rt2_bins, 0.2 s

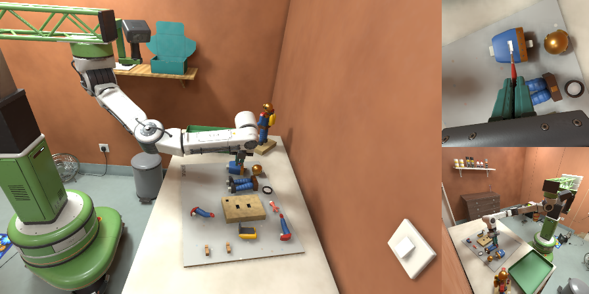R 901 -183 116, 4 29 -96, 99 -15 -1, 8. Base. Camera 703 -982 699, 12 84 -53, 99 -10 6

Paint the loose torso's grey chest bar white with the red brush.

0 130 136 126 128 128 128 255 128 128 128
